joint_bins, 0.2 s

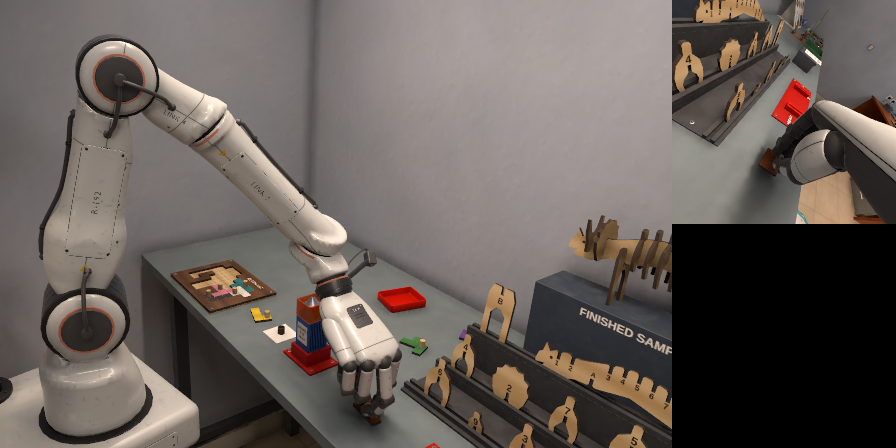R joints 24 5 133 -68 54 102, 402 -289 43, 1 0 -100, -18 -98 0, 1, tips 21 55 177, 34 75 179, 9 79 178, -14 58 89, -30 57 80. Torso joints 493. Base. Camera -255 -775 665, 70 62 -34, 67 -74 5

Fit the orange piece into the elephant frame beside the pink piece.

128 125 127 130 131 123 0 128 128 128 128 128 128 128 128 128 128 128 127 128 128 128 128 128 128 128
